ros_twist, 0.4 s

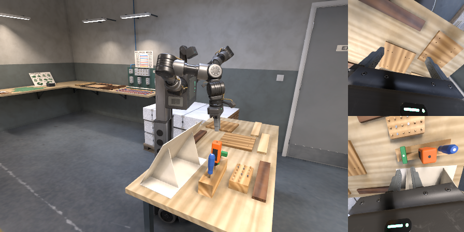R 398 -557 276, 11 5 -99, -13 -99 -7, 25. L 313 -51 289, 0 0 -100, 0 100 0, 110. Base. Camera 470 -1525 636, -29 91 -30, 95 31 1

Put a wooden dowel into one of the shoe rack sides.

right_twist: {linear: {x: 0.093, y: -0.091, z: 0.036}, angular: {x: 0.36, y: -0.50, z: -0.60}}
right_gripper: {position: 0.021}
left_twist: {linear: {x: 0.000, y: 0.000, z: 0.000}, angular: {x: 0.00, y: 0.00, z: 0.00}}
left_gripper: {position: 0.110}
cmd_vel: {linear: {x: 0.000, y: 0.000}, angular: {z: 0.000}}
